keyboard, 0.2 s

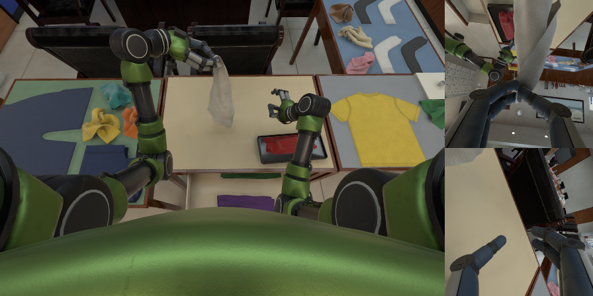R 222 656 480, -23 50 84, 27 -79 54, 40, tips 0 -29 145, 12 28 147, -12 28 146. L -26 424 459, 89 46 -2, 0 3 100, 0, tips 0 6 142, 12 -7 145, -12 -7 145. Base. Head 0 69. Camera 1638, 0 93 36, 100 0 0

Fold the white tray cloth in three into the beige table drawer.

R> d4 f1 s3 i2 l8 x1 L> d7 f3 s6 q5
